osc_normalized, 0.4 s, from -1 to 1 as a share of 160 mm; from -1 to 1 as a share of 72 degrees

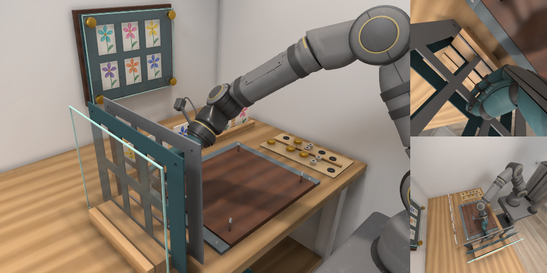R 482 264 137, 0 100 -2, 0 -2 -100, 10, tips 13 28 104, 18 51 105, 3 51 106. Base. Camera 7 580 511, 64 -62 -45, -68 -73 2

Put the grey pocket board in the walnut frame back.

[0.030, -0.071, 0.294, -0.050, -0.050, 0.031, 1.00, 0.001, 0.011, -0.004, -0.003, -0.010, 0.000, 0.000, -0.006, -0.002, 0.000, 0.000, 0.000]
